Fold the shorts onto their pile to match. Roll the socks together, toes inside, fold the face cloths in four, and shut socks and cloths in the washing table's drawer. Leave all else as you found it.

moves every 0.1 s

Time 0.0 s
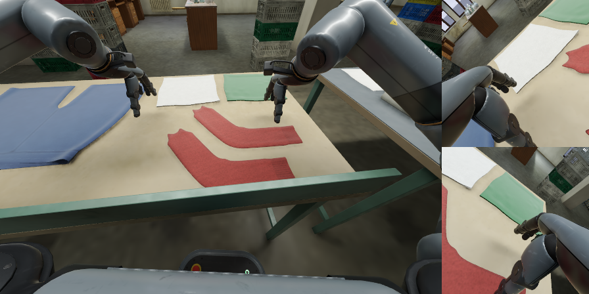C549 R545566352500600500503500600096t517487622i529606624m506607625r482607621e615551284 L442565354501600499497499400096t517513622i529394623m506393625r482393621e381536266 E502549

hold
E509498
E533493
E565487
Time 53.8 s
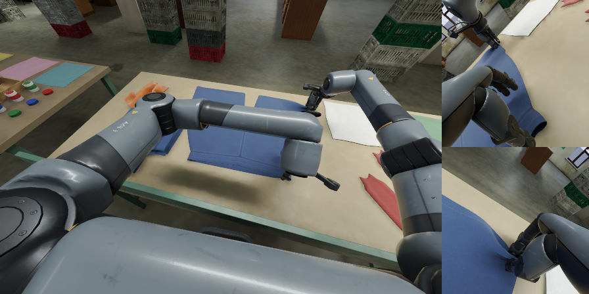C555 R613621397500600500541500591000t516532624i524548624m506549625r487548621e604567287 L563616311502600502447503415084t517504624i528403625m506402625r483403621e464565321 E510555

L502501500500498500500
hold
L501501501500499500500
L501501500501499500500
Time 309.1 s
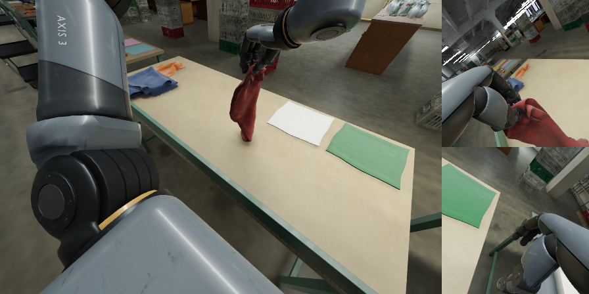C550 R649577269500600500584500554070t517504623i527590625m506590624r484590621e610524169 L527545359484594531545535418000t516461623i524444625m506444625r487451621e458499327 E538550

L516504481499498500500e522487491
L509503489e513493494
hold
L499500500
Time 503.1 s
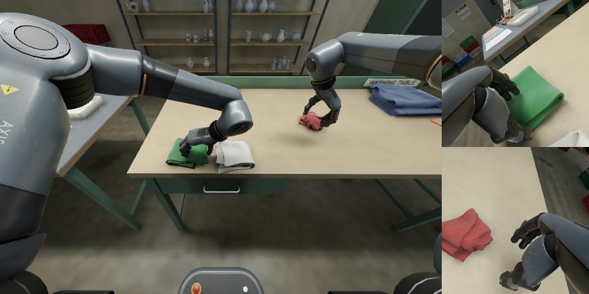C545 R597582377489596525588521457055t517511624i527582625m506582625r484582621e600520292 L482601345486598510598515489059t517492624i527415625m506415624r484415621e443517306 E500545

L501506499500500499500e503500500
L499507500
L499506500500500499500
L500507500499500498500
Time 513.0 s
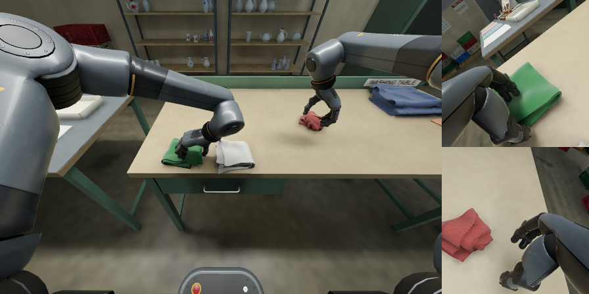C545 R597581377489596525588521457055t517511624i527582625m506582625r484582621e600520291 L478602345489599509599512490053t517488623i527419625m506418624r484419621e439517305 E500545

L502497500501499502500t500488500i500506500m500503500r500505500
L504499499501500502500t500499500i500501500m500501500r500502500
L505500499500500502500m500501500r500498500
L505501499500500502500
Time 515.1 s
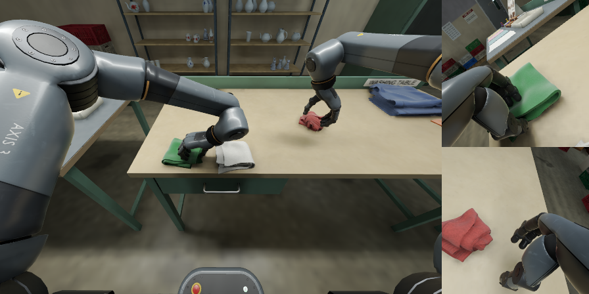C545 R597581377489596525588521457055t517511624i527582625m506582625r484582621e600520292 L477605345480597510597521491030t517477624i526431625m506430624r485430621e444519306 E500545

L497503500500500502500t500496500i500505500m500505500r500505500
L496503500500500502500t500496500i500505500m500505500r500505500
L496503500501500502500t500496500i499505500m500504500r500505500
L497503500501500502500t500495500i500505500m500504501r500504500
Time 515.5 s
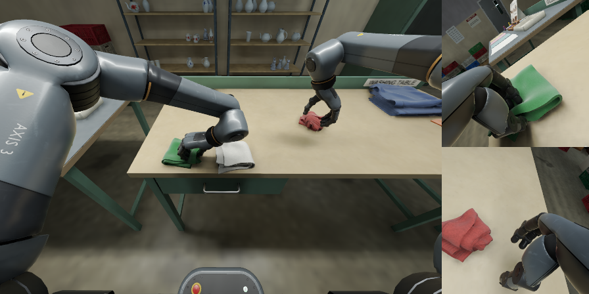C545 R597581377489596525588521457055t517511624i527582625m506582625r484582621e600520292 L476604345476597511597525492021t517474624i525437625m506435624r486435621e445519307 E500545

L497503500t500495500i499505500m500504501r500504500
L496502500t500495500i499506500m500504501r500504500
L495502500t500494500i499506500m500505500r500504500
L496503500t500494500i499507500m500505500r500504500
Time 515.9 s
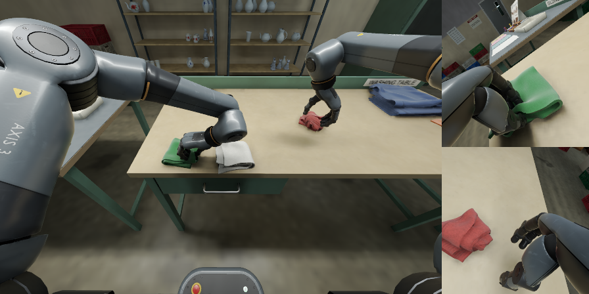C545 R597581377489596525588521457055t517511624i527582625m506582625r484582621e600520292 L475604345476596511596525492013t517471624i525441625m506440625r486440621e444518306 E500545

L497503500t500493499i499507499m500505500r500504500
L498503500499500500500t500497499i499508499m500505500r500504500
Lm500506500r500504500
Li500503499m500506500r500504500
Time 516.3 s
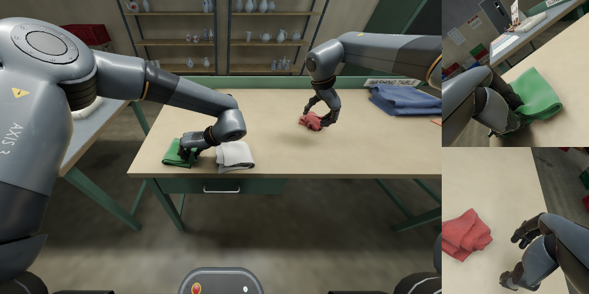C545 R597581377489596525588521457055t517511624i527582625m506582625r484582621e600520292 L474604345475596511596526492010t516472625i524446626m506444626r487444621e444518306 E500545

Lt501488497i499508497m500503498r501507500
Lt502474492i499515494m500506496r501508500
Lt504463485i498522490m500509494
Lt506461482i498524488m500511494
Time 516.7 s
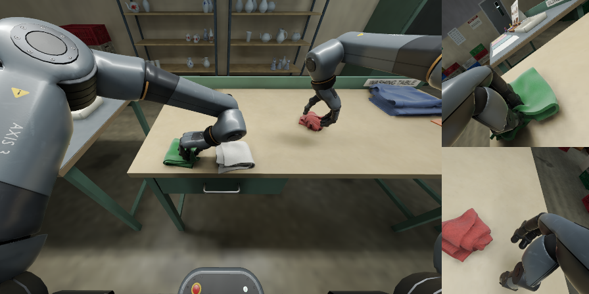C545 R597581377489596525588521457055t517511624i527582625m506582625r484582621e600520292 L474604345475596511596526492004t515467623i524447626m506445624r487450622e444518306 E500545

Lt507464483i498524489
Lr501507497
Lt507465483
Lt507464483i498525488m500512495
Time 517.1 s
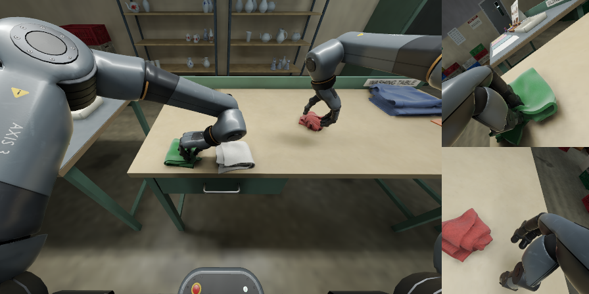C545 R597581377489596525588521457055t517511624i527582625m506582625r484582621e600520292 L474604345475596511596526492002t514466623i524448626m506445624r487454620e444518306 E500545

hold
L499504500
L498500500499500497500t507463482
L498497501499500495500m500512494
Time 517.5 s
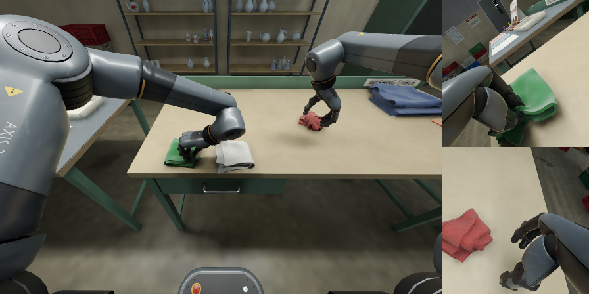C545 R597581377489596525588521457055t517511624i527582625m506582625r484582621e600520292 L474603345478597510597523491002t514465623i524448625m506446625r488455620e442518306 E500545

L497495501498500494500
L497494500498500495500
L496494499499501496500e491492495
L496493499500501497500
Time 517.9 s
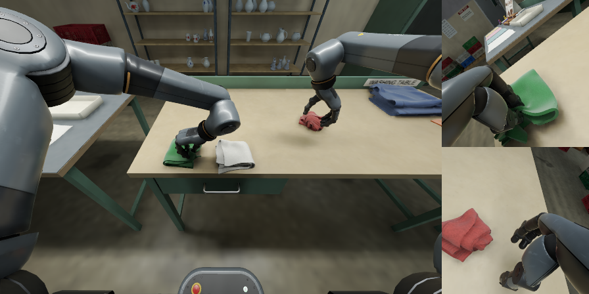C545 R597581377489596525588521457055t517511624i527582625m506582625r484582621e600520291 L473601345485598508598516490001t514465623i524448625m506446625r488456619e438515304 E500545

L496493499500501497500
L496494498499502497500
L495494499499502497500
L496494499500501497500
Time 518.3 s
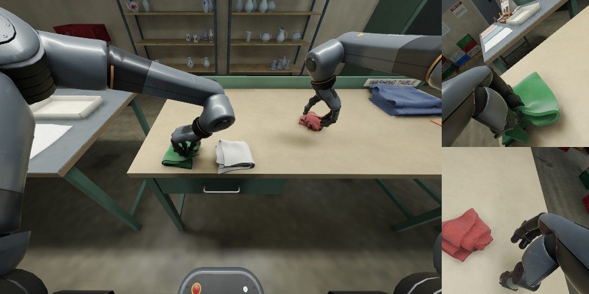C545 R597581377489596525588521457055t517511624i527582625m506582625r484582621e600520291 L471598344489599508599512488001t514465623i524448625m506446625r488457619e433513302 E500545

hold
hold
hold
L498503499500501499500
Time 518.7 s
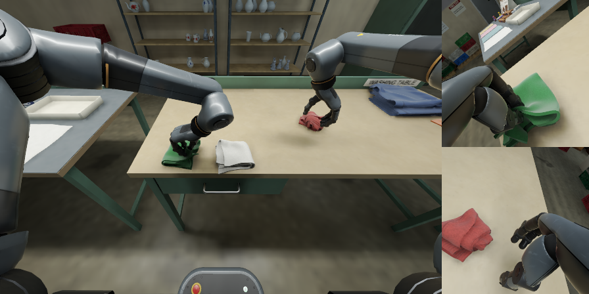C545 R597582377489596525588521457055t517511624i527582625m506582625r484582621e600520291 L471597344490599508599511488001t514465623i524448625m506446625r488457619e432512301 E500545

L496505498
L496506498501501499500
L497506499501501498500
L497505499
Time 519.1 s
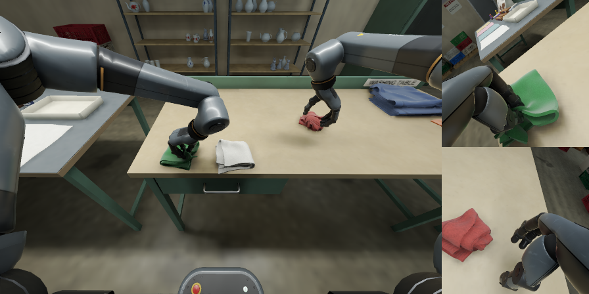C545 R597582377489596525588521457055t517511624i527582625m506582625r484582621e600520292 L469600344493599509599508486001t514465623i524448625m506446625r488457619e430513301 E500545

L497505499
L498505499
L498505500
L498506500i498525488
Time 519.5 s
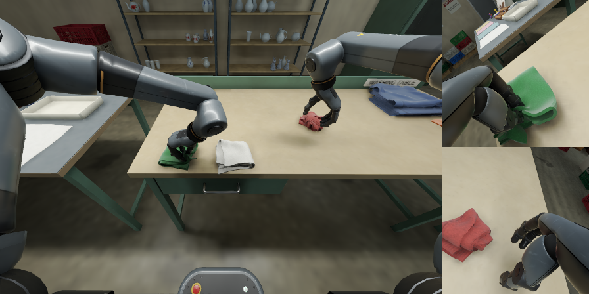C545 R597582377489596525588521457055t517511624i527582625m506582625r484582621e600520292 L468602343493599509599508486001t514465623i524448625m506446625r488457619e429514301 E500545

L498506500
L498504500500501500500
hold
L499502500
hold
L500502500t507464483i498524488
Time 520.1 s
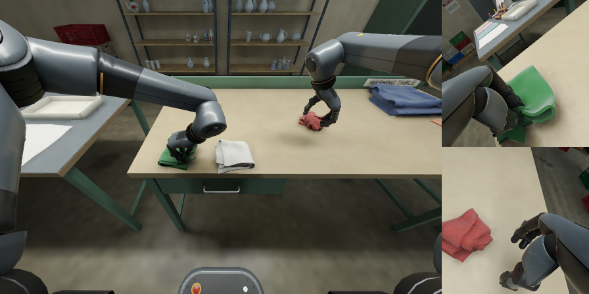C545 R597582377489596525588521457055t517511624i527582625m506582625r484582621e600520292 L468603343493599510599508486001t514466623i524448625m506447625r488457619e429514301 E500545

L501502500t505476491i499512495m500502498r499491502
L503503500t503503499i501489500m500485500r498476504
L504503499t503521500i503473499m500473500r497467503
L504502499t503525500i503471498m500475500r498472501
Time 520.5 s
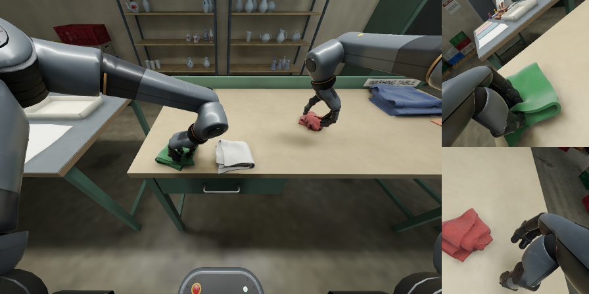C545 R597582377489596525588521457055t517511624i527582625m506582625r484582621e600520292 L469603343493599509599508486017t516470623i525438626m506434624r486437622e430514302 E500545

L503501500t501523500i502475497m500479499r498481498
L503501500t500509500i502484498m500487499r498483497
L504501500t500502500i501493499m500491499r499487498
L504501500t500498500i500502501r499491499
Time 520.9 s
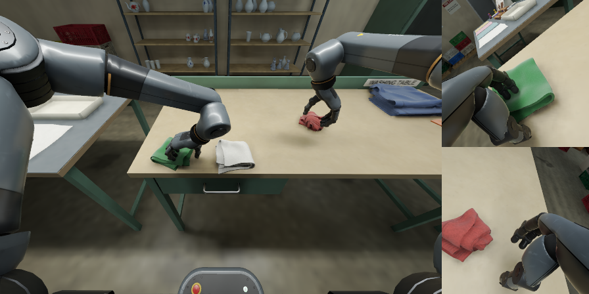C545 R597581377489596525588521457055t517511624i527582625m506582625r484582621e600520292 L471604343493599509599508486061t517490623i527412623m506411623r484412619e431515302 E500545

L504500500i499506501m500499500
L504500499500500499500i499506501m500502501r500499500
L504501499i500504501m500504501r500502501
L503501499500500499500i500503501m500505501r500504501
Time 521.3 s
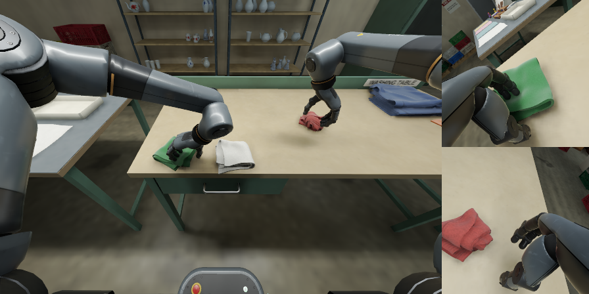C545 R597581377489596525588521457055t517511624i527582625m506582625r484582621e600520292 L473604343494599509599508486056t517488623i527417625m506413624r484411620e432515302 E500545

L503500500m500505501r500505501
L504500500500500499500m500505501r500505501
L504501499i500501500r500505501
L504501499500500499500m500504500
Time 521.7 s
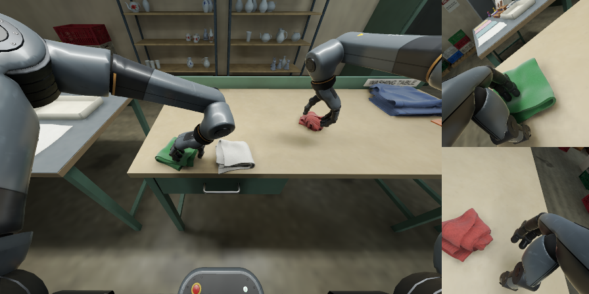C545 R597581377489596525588521457055t517511624i527582625m506582625r484582621e600520292 L474603343494599509599507486053t517488623i527419625m506417625r484417621e433515303 E500545

Lr500503500
L501501500500500499500r500502500
Li500499500
Lm500502500
hold
Li500499500
R502501500t500497500i500502500m500503500r500503500 L500499500
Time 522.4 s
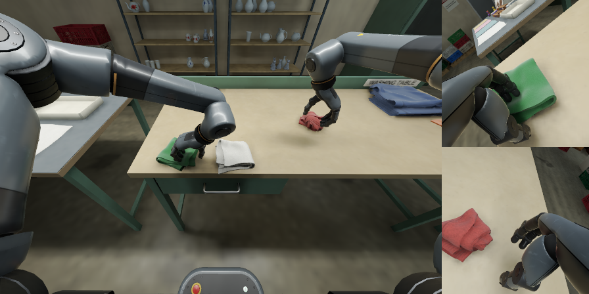C545 R597581377489596525588521457055t517511624i527582625m506582625r484582621e600520292 L475603342495599509599506486053t517488623i527419625m506418625r484419621e433515303 E500545

R511503501t500492500i501508500m500509500r499509500 L499488500i500499500
R521505502t500486500i501513500m500514500r499514500 L500477500i500499500r500499500
R523505502499501500500t500483500i502517500m500517500r499516500 L500475500500504501500
R521505502498503500500t500483498i501515499m500517500r499514500 L499480499500509503500m500499500
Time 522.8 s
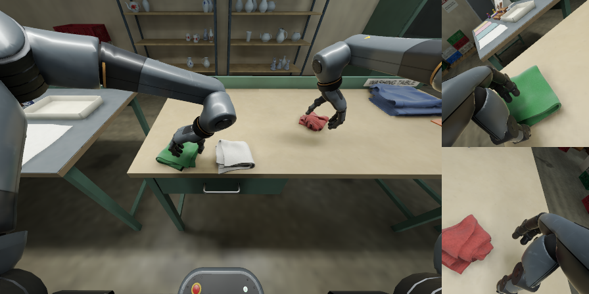C545 R604583378489597524587520456082t517498624i528596625m506596625r483596621e601522291 L475596342495599509598507483052t517488623i527418625m506420625r484418621e431511300 E500545

R518505503498504500500i501509499 L496484498500511504500m500498500
R517504503498503500500i500504499r499506500 L494485498499512504500
R517504502497503499500 L492486496499513504500
R516503501497504499500 L490487494500513505500
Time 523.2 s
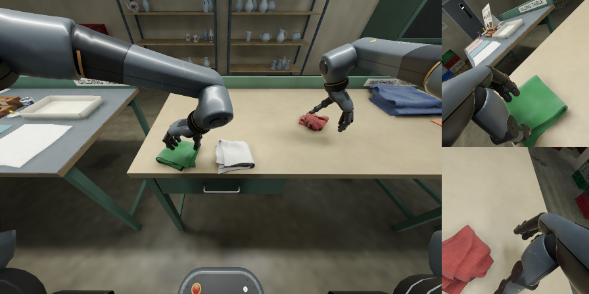C545 R612585379491597520585518451096t517487622i529605624m506607625r482606621e600525294 L472589341491599510593512465053t517488623i527418625m506418625r484418621e427507296 E500545

R514503501497504500500 L487489493500513505500
R512503502498504500500 L485491493499513504500
R508502502498504500500 L484494492499512504500
R506501501497503499500 L483495492500511504500e483493483
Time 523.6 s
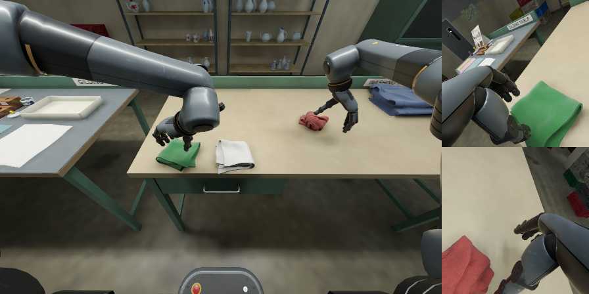C545 R618587379492598517582516445096t517487622i529606624m506607625r482607621e597528297 L466585338487598512583517448053t517488623i527418625m506418625r484418621e420503290 E500545

R504500501498503499500 L483497491500511504500e483494483
R502500500498503500500 L485498492500510503500
L491499495500505502500
hold
